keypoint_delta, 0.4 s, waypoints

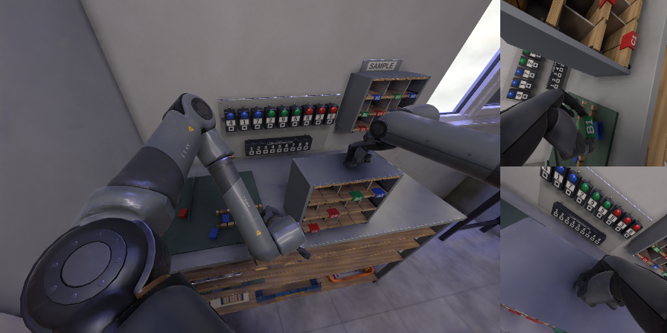R 357 363 451, -3 99 -16, -5 16 99, 0, tips 37 65 100, 25 44 64, 6 40 65, -13 37 59. L 52 553 347, -43 89 17, -30 4 -95, 18, tips 16 -22 123, 25 -68 125, 6 -45 63, -14 -43 56. Base. Head 37 38. Camera 643, 0 61 79, 100 0 0

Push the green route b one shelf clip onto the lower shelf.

R500527503505497489505500489t500485515i500500500m500500500r500500501 L579492436531495578543495536t502487497i499512497m500500501r500500500
